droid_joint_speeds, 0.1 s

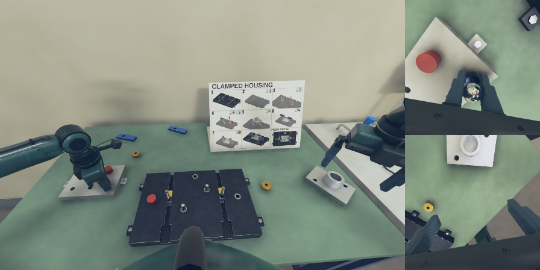R joints 93 92 -82 124 -84 99 -109, 322 -397 187, 1 0 -100, -63 -78 -1, 110. L joints 70 64 -83 107 79 -82 -16, 426 313 36, 0 0 -100, -85 -52 0, 24. Torso joints 425. Base. Head -3 40. Camera 114 -5 503, 77 -4 -64, -6 -100 0

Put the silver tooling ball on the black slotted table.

[0.00, 0.01, 0.00, 0.00, 0.00, 0.00, -0.01, 0.00, 0.14, 0.05, 0.10, 0.10, 0.13, -0.20, 0.02, 1.00, 0.001, 0.000, 0.000, 0.00, 0.00, 0.00]
